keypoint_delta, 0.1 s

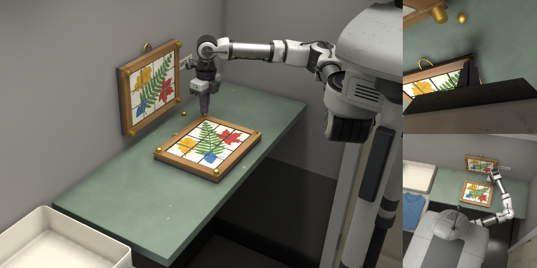R 23 769 1402, -2 100 0, 60 1 80, 2. Base. Camera 827, 1 53 85, 100 -2 0

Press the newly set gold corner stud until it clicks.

R499493502489500502494500510 B500500500
